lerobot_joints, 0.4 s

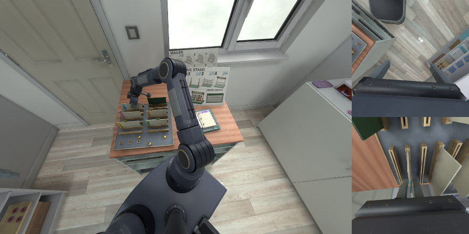R joints 17 54 11 71 -10 39 -57, 643 -231 86, 28 32 -90, -75 66 0, 16. L joints 3 19 -9 82 -17 76 -8, 471 358 301, 0 0 -100, 0 100 0, 110. Torso joints 573. Base. Head -46 56. Camera 23 -51 755, 39 -40 -83, -72 -69 0
{"right_j1.pos": 17.1, "right_j2.pos": 54.2, "right_j3.pos": 11.0, "right_j4.pos": 71.4, "right_j5.pos": -9.6, "right_j6.pos": 39.2, "right_j7.pos": -56.9, "right_grip.pos": 14, "left_j1.pos": 3.4, "left_j2.pos": 18.9, "left_j3.pos": -8.7, "left_j4.pos": 82.3, "left_j5.pos": -17.4, "left_j6.pos": 75.5, "left_j7.pos": -7.7, "left_grip.pos": 100, "t1.pos": 573.5, "forward.pos": 0.0, "left.pos": 0.0, "turn_left.pos": 0.0, "pan.pos": -46.0, "tilt.pos": 55.9}

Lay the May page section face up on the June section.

{"right_j1.pos": 17.0, "right_j2.pos": 54.4, "right_j3.pos": 10.9, "right_j4.pos": 71.5, "right_j5.pos": -9.8, "right_j6.pos": 38.7, "right_j7.pos": -56.9, "right_grip.pos": 0, "left_j1.pos": 3.4, "left_j2.pos": 18.8, "left_j3.pos": -8.7, "left_j4.pos": 82.3, "left_j5.pos": -17.4, "left_j6.pos": 75.5, "left_j7.pos": -7.7, "left_grip.pos": 100, "t1.pos": 573.5, "forward.pos": 0.2, "left.pos": 0.0, "turn_left.pos": 0.0, "pan.pos": -46.0, "tilt.pos": 55.9}
